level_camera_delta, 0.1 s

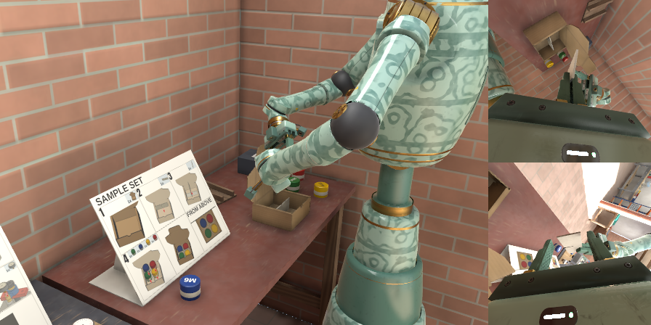R 128 532 1344, 7 59 -80, 55 -69 -47, 64. L 87 536 1251, 4 48 88, -55 -72 42, 2. Base. Camera 784, 1 37 93, 100 -1 0

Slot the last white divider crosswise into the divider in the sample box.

R497481526500500500500 L502501502500498498498 B500500500
